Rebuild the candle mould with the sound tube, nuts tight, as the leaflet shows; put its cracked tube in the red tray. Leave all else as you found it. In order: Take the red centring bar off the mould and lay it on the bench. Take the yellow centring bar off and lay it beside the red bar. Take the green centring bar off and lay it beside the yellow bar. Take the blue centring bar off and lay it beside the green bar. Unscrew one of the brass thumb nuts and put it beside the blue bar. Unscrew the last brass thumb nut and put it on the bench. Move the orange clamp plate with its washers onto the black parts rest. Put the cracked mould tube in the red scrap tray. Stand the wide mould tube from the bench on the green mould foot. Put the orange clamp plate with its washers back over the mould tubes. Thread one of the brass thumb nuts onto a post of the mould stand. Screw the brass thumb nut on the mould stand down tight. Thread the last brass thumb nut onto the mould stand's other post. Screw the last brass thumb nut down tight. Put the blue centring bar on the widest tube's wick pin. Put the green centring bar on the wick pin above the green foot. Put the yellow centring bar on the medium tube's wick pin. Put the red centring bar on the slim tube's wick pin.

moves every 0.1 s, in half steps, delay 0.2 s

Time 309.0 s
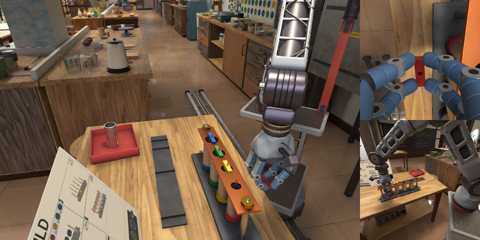C529 R550607367500600500401500485007t518488646i518511646m482513646r482490646e582495440

R435476488
R438482490500502500500
R453496492
R473506495
R488508497
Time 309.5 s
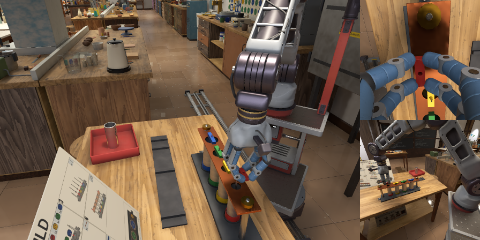C529 R533599364501600500401501487007t518488646i518511646m482513646r482490646e574497440

hold
R500500500
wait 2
R501502498
R501506498500502500500
R500510500
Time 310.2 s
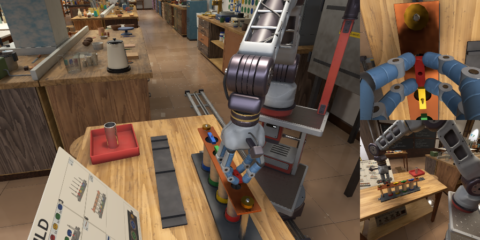C529 R532600364500600500401500487007t518488646i518511646m482513646r482490646e574498440

R500510500
R500510500
R500510500
R500510500
R500510500
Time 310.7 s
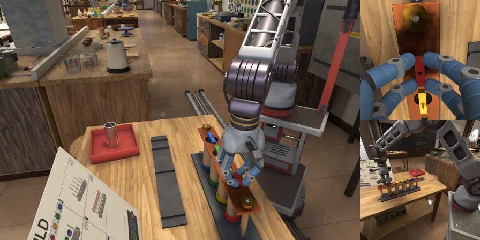C529 R532603364500600500401500488007t518488646i518511646m482513646r482490646e573499439

R500512500
R500512500
R500510500
R500510500
R500510500
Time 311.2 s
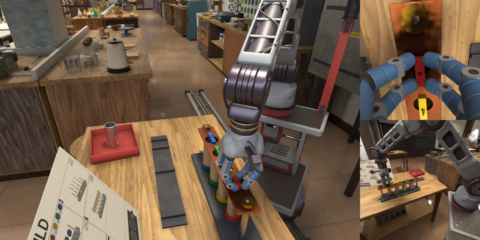C529 R532606364500600500401500488007t518488646i518511646m482513646r482490646e573500438

R500510500
R500500500
hold
Rt500510495i499487494m499487494r499514494
hold
hold
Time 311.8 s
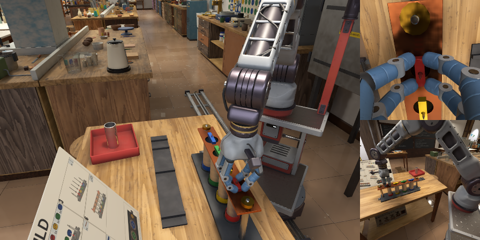C529 R532607364500600500401500488007t518488646i518511646m482513646r482490646e572501438

hold
Rt500508497i499488496m499488496r499512496
R500502500t500503499i500495498m500495498r500505498
Rt500499500i500501500m500501500r500499500
R500500500
Ri500501500r500499500
R500498500t500499500i500501500m500500499r500499500
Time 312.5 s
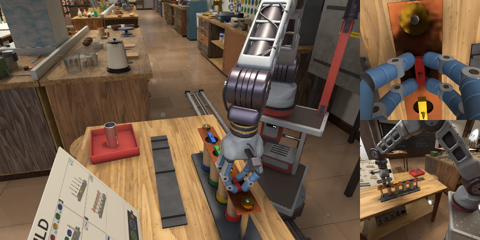C529 R532607364500600500401500488009t518487646i518511646m482514646r482489646e572501438

R500494500t500498500i500502500m500502500r500498500
R500490500t500494500i500507500m500507500r500492500
R500484500t500492500i500509500m500508501r500490500
R501476498i500508500
R503466483500498500500
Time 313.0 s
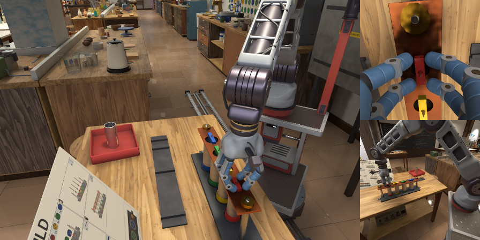C529 R532606364500600500401500488015t518484646i518515646m482517646r482485646e573500438

R506458464
R511454436500496500500
R517454416500496500500
R516458409500496500500
R516464413500496500500
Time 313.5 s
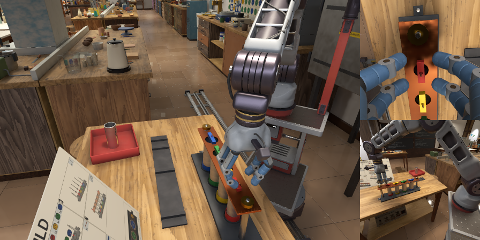C529 R533596356500600500401500486029t518477646i518523646m482523647r482477647e574502436

R512478435500496500500
R509490456
R504496479
hold
R500498500
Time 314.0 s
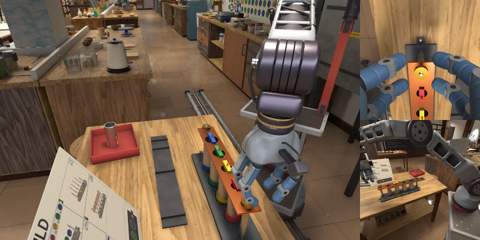C529 R537588337500600500401500483030t518477646i518523646m482523647r482477647e574515423

hold
hold
hold
hold
hold
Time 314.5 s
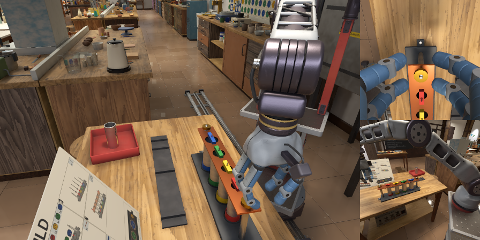C529 R537588336500600500401500483030t518477646i518523646m482523647r482477647e574516422

hold
hold
hold
hold
hold
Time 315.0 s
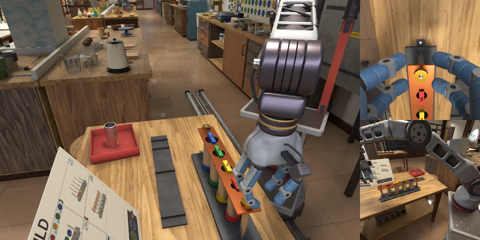C529 R537588336500600500401500483030t518477646i518523646m482523647r482477647e574516422

done
